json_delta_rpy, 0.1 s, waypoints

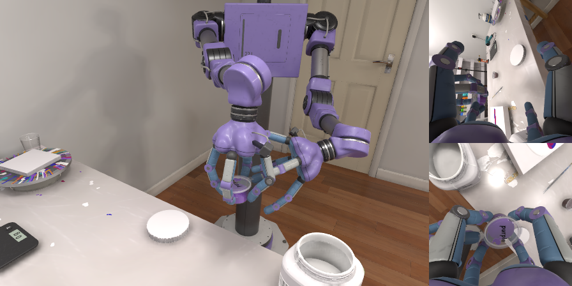R 831 -137 232, 16 -5 -99, -38 -92 -1, 50, tips 0 -36 176, 36 0 175, 1 34 175, -32 1 174. L 709 -74 217, 5 -94 -34, -89 11 -43, 195, tips 0 110 179, 110 0 179, -6 -105 180, -110 0 179. Camera 1407 -180 637, -90 -2 -43, -2 100 1

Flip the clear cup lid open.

{"right": {"position": {"x": -1.5, "y": 1.2, "z": -3.4}, "rotation": {"roll": -0.3, "pitch": 0.4, "yaw": -0.1}, "grip": 0.18, "thumb": {"thumb_x": 0.0, "thumb_y": 14.5, "thumb_z": -6.4}, "index": {"index_x": -26.9, "index_y": 1.6, "index_z": -14.7}, "middle": {"middle_x": 3.5, "middle_y": -24.2, "middle_z": -13.0}, "ring": {"ring_x": 18.4, "ring_y": -0.3, "ring_z": -7.8}}, "left": {"position": {"x": -0.5, "y": -0.9, "z": 5.1}, "rotation": {"roll": 0.2, "pitch": -0.8, "yaw": -0.1}, "middle": {"middle_x": 7.3, "middle_y": -5.2, "middle_z": -2.1}}}
